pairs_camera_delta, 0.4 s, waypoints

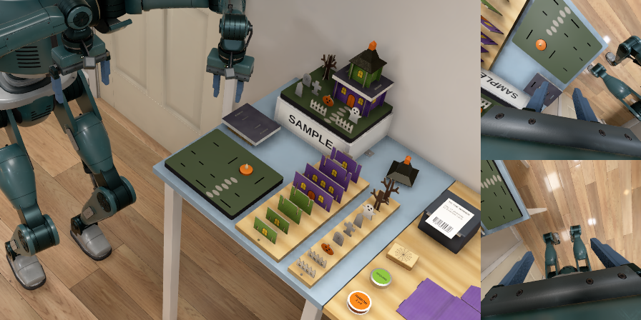R -367 -169 1569, -9 70 71, -77 40 -49, 110. L -34 -171 1748, -9 70 71, -96 -25 13, 48. Base. Camera 1320, 9 -70 -71

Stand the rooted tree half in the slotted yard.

R: position x=+0 y=+0 z=+0 | L: position x=+0 y=+0 z=+0 | base forward=+7 left=-12 turn_left=+1.9
